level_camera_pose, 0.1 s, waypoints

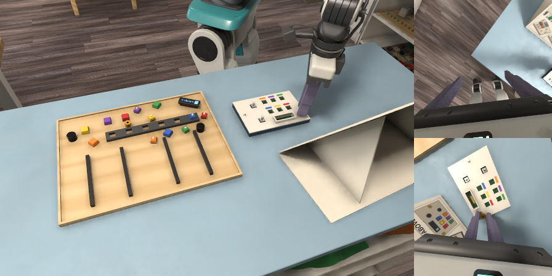R 261 515 551, 0 100 0, 28 0 96, 21. L 519 319 902, 0 100 0, -41 0 -91, 128. Base. Camera 552, 2 76 65, 100 -3 0
R565629388500600500528500596021 L630580476500600500459500409128 B500500500

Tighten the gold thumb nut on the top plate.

R565629388500600500443500582021
